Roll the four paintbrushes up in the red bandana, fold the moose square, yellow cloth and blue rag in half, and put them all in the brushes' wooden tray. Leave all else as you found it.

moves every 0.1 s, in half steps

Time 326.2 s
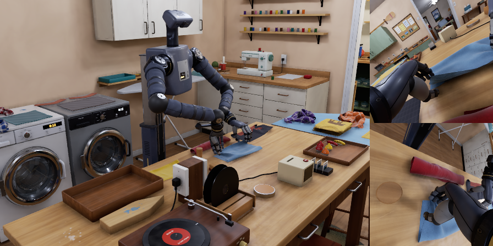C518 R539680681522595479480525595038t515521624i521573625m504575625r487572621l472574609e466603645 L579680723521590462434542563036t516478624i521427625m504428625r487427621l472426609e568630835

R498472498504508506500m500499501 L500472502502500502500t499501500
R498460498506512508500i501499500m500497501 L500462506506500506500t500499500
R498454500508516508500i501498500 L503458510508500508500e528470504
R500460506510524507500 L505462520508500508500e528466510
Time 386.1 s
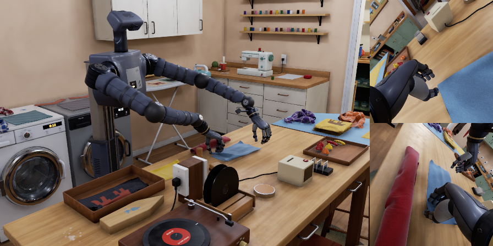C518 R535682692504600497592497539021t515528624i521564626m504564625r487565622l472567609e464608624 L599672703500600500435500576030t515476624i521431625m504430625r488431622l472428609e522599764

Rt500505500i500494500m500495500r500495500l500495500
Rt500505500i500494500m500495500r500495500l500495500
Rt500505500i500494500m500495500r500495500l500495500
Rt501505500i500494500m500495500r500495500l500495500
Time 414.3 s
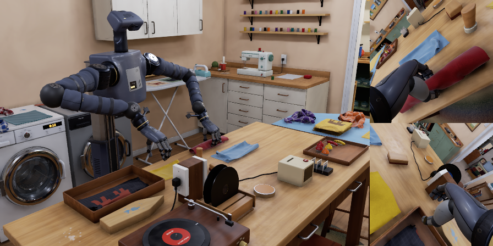C518 R468647595500600500595500468060t515509625i521584625m504584625r487585622l473587610e372576576 L532682719500600500429500570033t515482625i521433626m504434626r487434622l472410609e503599809

Lt500498500i500506500m500507499r500506500
Li500507499m500507499r500507499
Lt500496499i500508499m500507499r500507499
Li500508499m500507499r500507499
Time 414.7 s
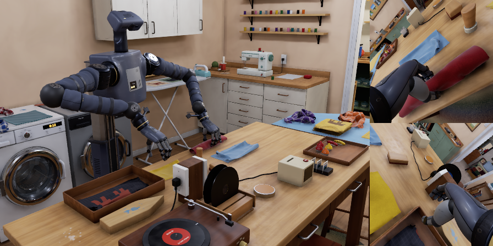C518 R468647595500600500595500468060t515509625i521584625m504584625r487585622l473587610e372576576 L532682719500600500429500570033t515486625i521438626m503439626r487440622l472410609e503599809

Lt500495499m501507499r500506500
Lt499495499i500508499m501507499r500506499
Lt499495499i500508499m500507499r500507499
Lt499495500i499508499m500507499r501507499
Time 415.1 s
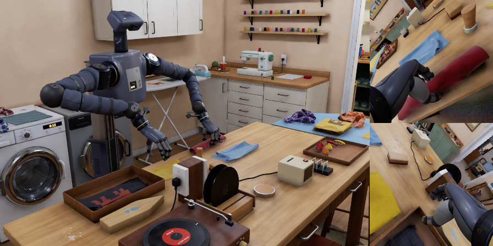C518 R468647595500600500595500468060t515509625i521584625m504584625r487585622l473587610e372576576 L532682719500600500429500570033t515492625i522443627m504444626r487446622l472410609e503599809

Lt500494500i499509499m500507499r501507499
Lt500494500i499504499m500503499
Lt500485499i499507497m500503498
Lt500478498i499509496m501504497
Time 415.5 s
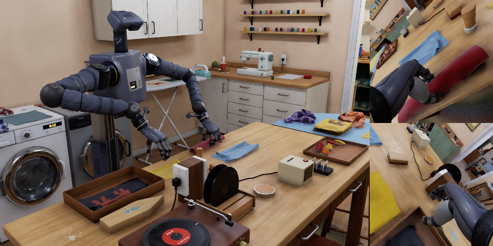C518 R468647595500600500595500468060t515509625i521584625m504584625r487585622l473587610e372576576 L532682719500600500429500570033t516494625i521446626m504448626r487450622l472410609e503599809

Lt500474497i499512495m501505497
Lt500475497m501506497r501504498
hold
Lt500475497
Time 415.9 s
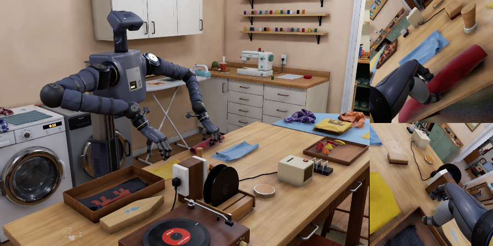C518 R468647595500600500595500468060t515509625i521584625m504584625r487585622l473587610e372576576 L532682719500600500429500570031t517492624i520445626m504447626r487450622l472410609e503599809

hold
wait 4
L500498500
L502490498500502500500
L502482496
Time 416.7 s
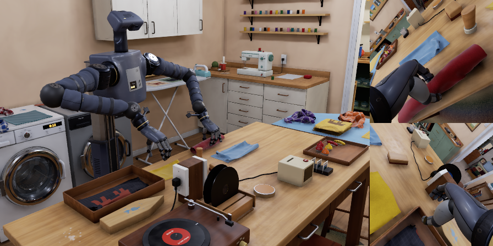C518 R469647595500600500595500468060t515509625i521584625m504584625r487585622l473587610e372576576 L532681719500600500430500571031t517492624i520445626m505447626r487450622l472410609e503599809

L504472496500502500500
L506462494500502500500
L508452492500504500500
L509448490
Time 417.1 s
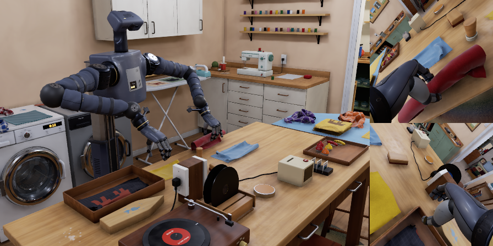C518 R468647595500600500595500468060t515509625i521584625m504584625r487585622l473587610e372576576 L533672718500600500431500573031t517492624i520445626m505447626r487450622l472410609e503595810

L509444490500504500500
L509442490500504500500
L508444492500504500500m500507497
L506446492
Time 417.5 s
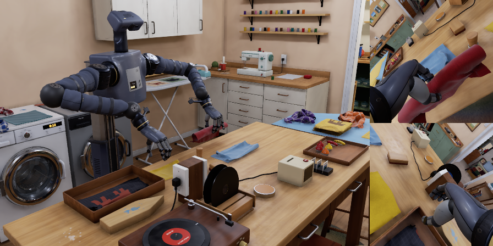C518 R468647595500600500595500468060t515509625i521584625m504584625r487585622l473587610e372576576 L535660716500600500433500574031t517492624i520445626m504447626r487450622l472410609e504590811

L506450492500502500500e506476502
L504456492500502500500i500513495
L504464494500502500500
L504470496500502500500
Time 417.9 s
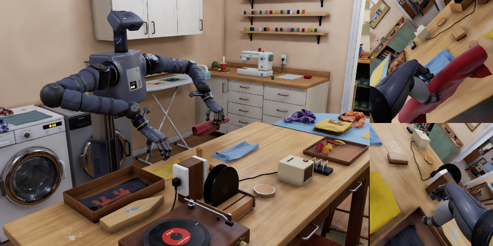C518 R468647595500600500595500468060t515509625i521584625m504584625r487585622l473587610e372576576 L536650714500600500434500575031t517492624i521445626m504447626r487450622l472410609e505586811

L502476498
L500484498500502500500
L500490498
hold
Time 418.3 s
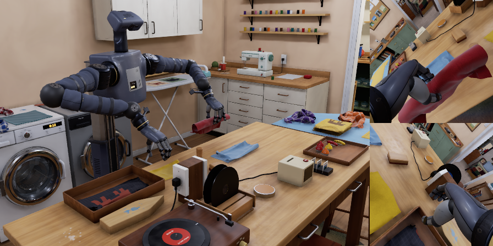C518 R468647595500600500595500468060t515509625i521584625m504584625r487585622l473587610e372576576 L537647714500600500435500576031t517492624i521445626m504447626r487450622l472410609e506585811

hold
hold
hold
hold
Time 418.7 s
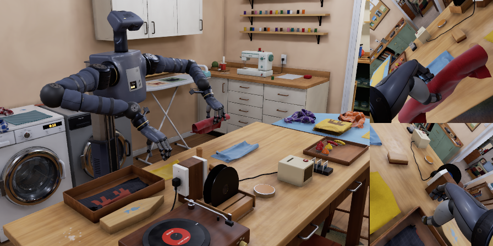C518 R469647595500600500595500468060t515509625i521584625m504584625r487585622l473587610e372576576 L537647714500600500435500576031t517492624i521445626m504447626r487450622l472410609e506585811

L500500500
hold
hold
hold
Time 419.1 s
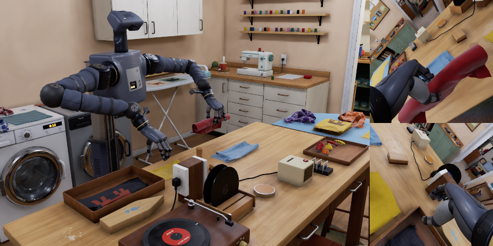C518 R469647595500600500595500468060t515509625i521584625m504584625r487585622l473587610e372576576 L537647714500600500435500576031t517492624i521445626m504447626r487450622l472410609e506585811

hold
hold
hold
hold
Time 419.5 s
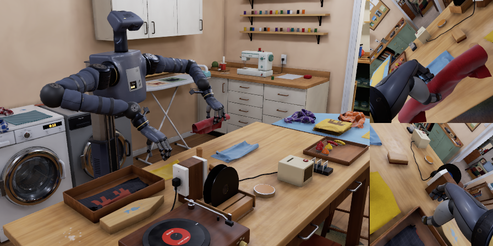C518 R468647595500600500595500468060t515509625i521584625m504584625r487585622l473587610e372576576 L537647714500600500435500576031t517492624i521445626m504447626r487450622l472410609e506585811

hold
hold
hold
hold
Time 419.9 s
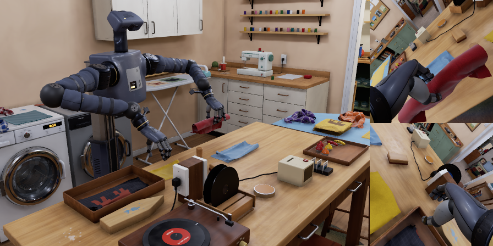C518 R468647595500600500595500468060t515509625i521584625m504584625r487585622l473587610e372576576 L537647714500600500435500576031t517492624i521445626m504447626r487450622l472410609e506585811

hold
hold
hold
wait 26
B500500494
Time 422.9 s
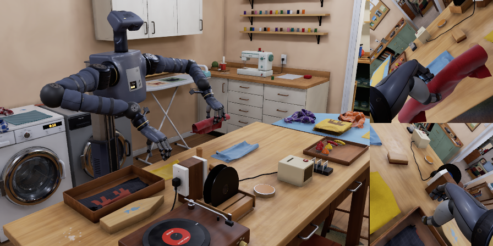C518 R468647595500600500595500468060t515509625i521584625m504584625r487585622l473587610e372576576 L537647714500600500435500576031t517492624i521445626m504447626r487450622l472410609e506585811

B500500484
B500500471
R498500498 L498500496 B500500460
R496500498 B500500450
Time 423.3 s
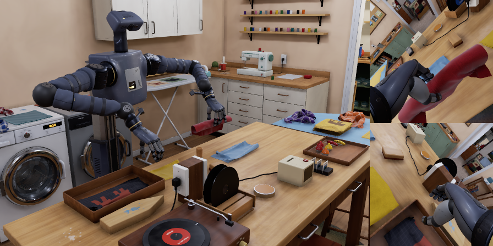C518 R459647590500600500592500461060t515509625i521584625m504584625r487585622l473587610e361576579 L536648703500600500441500581031t517492624i521445626m504447626r487450622l472410609e513585802

R496500498 B500500442
L500498498 B500500436
R498500500 B500500430
B500500426
